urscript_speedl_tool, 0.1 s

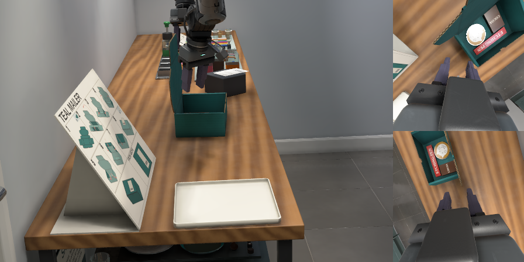R -60 380 2066, -7 89 -45, -98 2 19, 40. L -31 431 1707, -16 95 26, 79 -3 61, 41. Base. Camera 607, -2 32 95, 100 5 0

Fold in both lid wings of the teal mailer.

speedl(in_tool([0.008, 0.005, 0.005, 0.05, 0.03, -0.16]), a=5) # right
rq_move(146) # right
speedl(in_tool([0.026, -0.145, -0.132, -0.46, 0.13, 1.51]), a=5) # left
rq_move(154) # left
set_base([0.000, 0.000, 0.00])
